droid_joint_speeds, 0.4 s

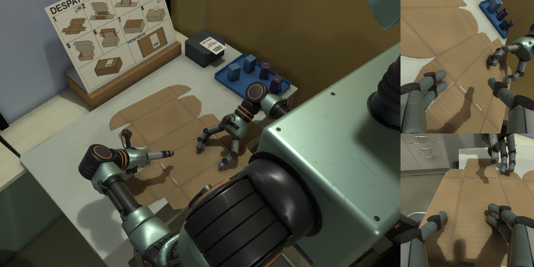R joints 4 -2 83 52 -92 -7, 420 -33 24, -7 81 -59, 99 10 2, 74, tips 0 -47 146, 12 45 146, -12 44 147. L joints 12 8 79 57 -87 48, 504 114 46, 9 -76 -65, -67 -53 53, 75, tips 0 46 145, 12 -45 147, -12 -45 147. Torso joints 716. Base. Camera -22 375 926, 47 -38 -80, -60 -80 3

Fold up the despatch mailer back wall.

[-0.04, 0.00, 0.05, -0.01, -0.08, -0.04, 0.44, 0.000, 0.000, 0.000, 0.000, 0.000, 0.000, 0.000, 0.003, 0.000, -0.18, 0.04, 0.23, 0.04, 0.04, 0.11, 0.37, 0.000, 0.000, 0.000, 0.000, 0.000, 0.000, 0.000, 0.000, 0.000, 0.000, 0.000, 0.000, 0.000]
